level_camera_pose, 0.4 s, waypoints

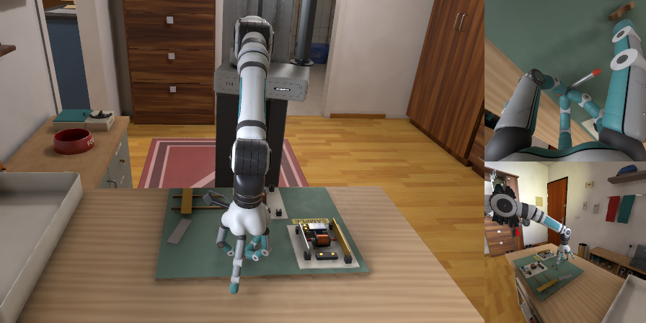R 28 590 676, -1 100 2, 99 1 12, 5, tips 0 -10 132, 100 -32 139, 7 9 134, -6 9 133, -100 -33 139. Base. Camera 618, 2 46 89, 100 -4 0
R507648419499600502599501512005t500500500i500500500m500500500r500500500l500500500 B500500500

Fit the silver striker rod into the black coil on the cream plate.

R512636428496600500589504546000t500503497i496501503m497497497r503496497l502501501
